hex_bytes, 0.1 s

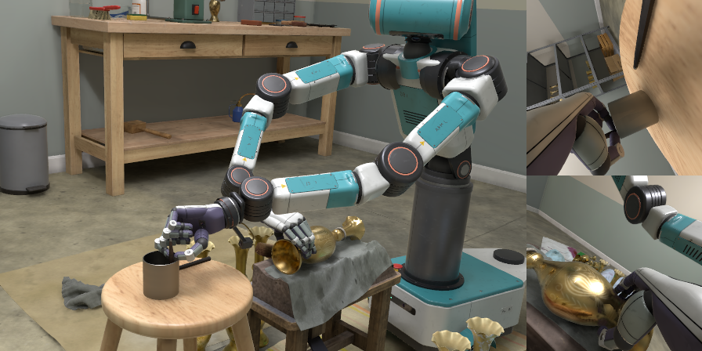R 118 553 1317, 38 92 -7, 74 -34 -58, 52, tips 15 12 122, 21 81 123, 4 77 122, -12 82 119, -28 98 100. L -149 458 1020, -28 37 -88, 96 4 -29, 0, tips 16 -36 104, 19 -55 104, 7 -33 70, -8 -28 65, -17 -31 56. Camera 984, 1 27 96, 100 -5 0

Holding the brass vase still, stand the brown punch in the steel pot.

8008008008008008009A3800800800800800800800800800800800800800800800800800800800800800FF38008188017F97E080A800800800800800800800800800
